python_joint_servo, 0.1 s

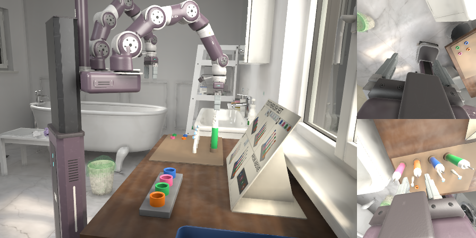R joints 7 44 18 81 0 37 35, 514 -246 191, -1 0 -100, -68 -74 0, 43. L joints 14 19 14 105 0 42 -15, 424 282 318, 0 0 -100, 0 -100 0, 94. Torso joints 833. Base. Camera -372 -1203 370, 56 81 -19, 83 -56 3
right.servo_j([0.128, 0.774, 0.316, 1.415, 0.002, 0.640, 0.614])
right.gripper.move(0.043)
left.servo_j([0.253, 0.328, 0.252, 1.829, 0.001, 0.733, -0.253])
left.gripper.move(0.094)
torso.move(0.833)
base.move(0.000, 0.000, 0.000)

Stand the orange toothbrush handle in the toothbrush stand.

right.servo_j([0.129, 0.804, 0.333, 1.408, 0.003, 0.601, 0.612])
